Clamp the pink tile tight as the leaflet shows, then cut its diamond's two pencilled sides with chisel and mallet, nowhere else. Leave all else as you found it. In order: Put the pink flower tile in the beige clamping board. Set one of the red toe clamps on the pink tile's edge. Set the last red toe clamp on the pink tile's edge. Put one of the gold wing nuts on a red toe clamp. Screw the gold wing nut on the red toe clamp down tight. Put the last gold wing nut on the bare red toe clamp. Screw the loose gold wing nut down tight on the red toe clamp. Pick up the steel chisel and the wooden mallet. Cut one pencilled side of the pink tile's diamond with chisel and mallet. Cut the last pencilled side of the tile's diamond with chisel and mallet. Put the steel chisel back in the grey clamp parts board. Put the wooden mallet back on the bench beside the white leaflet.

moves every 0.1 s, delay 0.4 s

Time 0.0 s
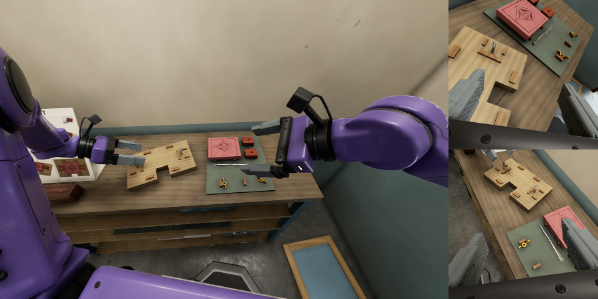C547 R516566311431559542531472591094e627552251 L429601339577556531551477417094e437516284

hold
R500497500 L500497500
R500491500e500491500 L500491500e500491500
R500482500e500482500 L500482500e500482500
R500473500e500474500 L500473500e500474499
R500468499e499471500 L500468499e500471497
R500468500e499471500 L500468499e500471497
R500470500e500472500 L500470500e500472498
R500472500e500473500 L500472500e500473500
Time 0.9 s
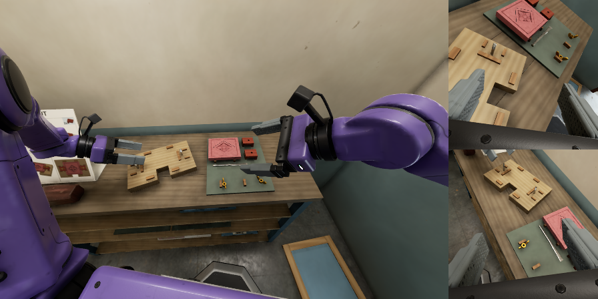C547 R516565311431559542531472591094e626552251 L429601339577556531551477417094e437515284

R500473500e500473500 L500473501e500473501
R500477500e501474500 L500477500e499474503
R500485499e501480500 L500485500e499481505
hold
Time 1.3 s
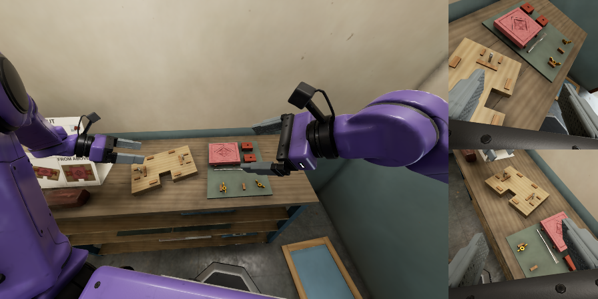C547 R516564311432559542531472591094e626550251 L429600339577556531551476417094e437514283

R500498500
hold
hold
hold
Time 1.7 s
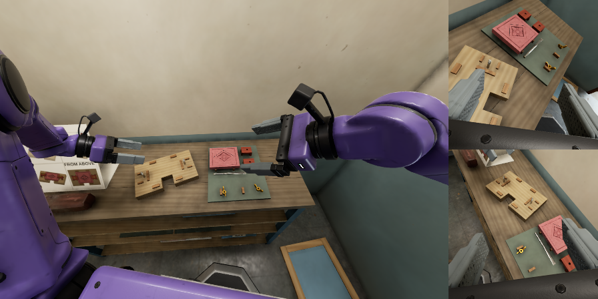C547 R516565311431559542531472591094e626552251 L428601339577556531551477417094e437515284

hold
B500500502
B500500506
B500500513
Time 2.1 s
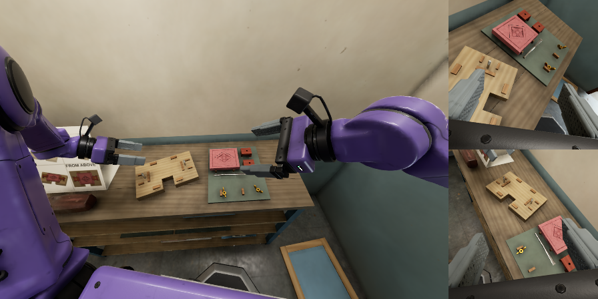C547 R516566311431559542531472591094e627552251 L429601339577556531551477417094e437516284

B500500520
B500500526
L499500499 B500500531
B500500536
R499500500 L499499499 B500500542
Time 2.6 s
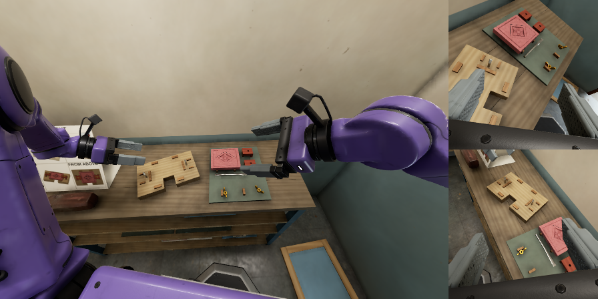C547 R516566311431559542531472591094e626552251 L428601339577556531551477417094e437516284

B500500547
B500500552
B500500557
B500500562
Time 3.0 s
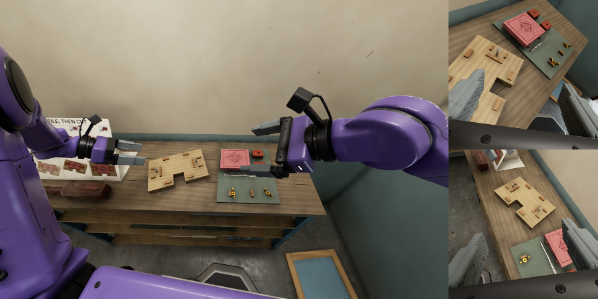C547 R516566311431559542531472591094e627552251 L428601339577556531551477417094e437516284

B500500566
B500500569
L499500499 B500500573
B500500576
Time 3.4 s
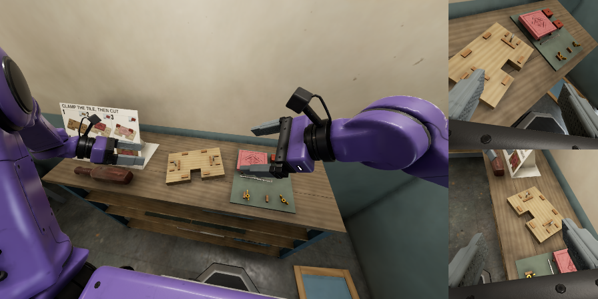C547 R516566311431559542531472591094e626552251 L428601339577556531551477417094e437515284

B500500579
R499499500 B500500582
B500500584
B500500585
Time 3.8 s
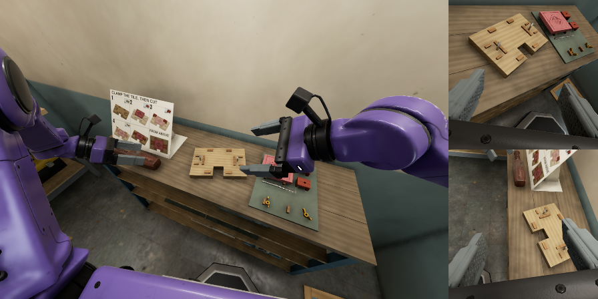C547 R516566311431559542531472591094e626552251 L428601338577556531551477417094e437515284

B500500586
R500500499 B500500587
B500500588
B500500587
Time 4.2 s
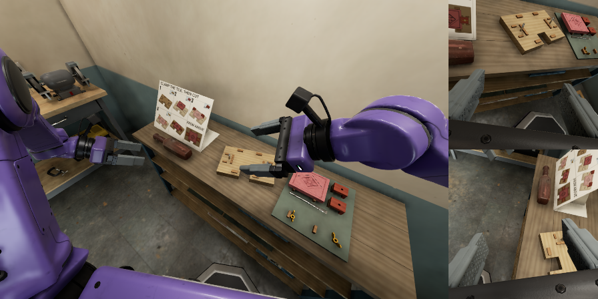C547 R515566311431559542531472591094e626552251 L428601338577556531551476417094e437515284

B500500587
B500500586
B500500584
B500500582
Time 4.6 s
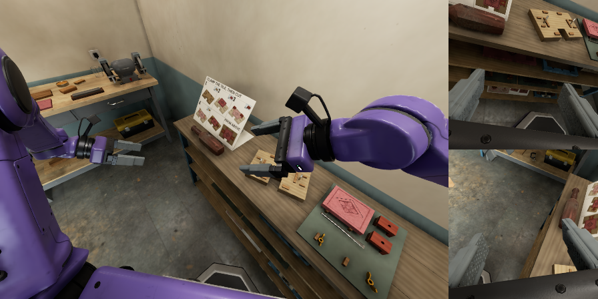C547 R515566311431559542531472591094e626552251 L428601338577556531551476417094e437515284

B500500580
B500500577
B500500574
B500500571
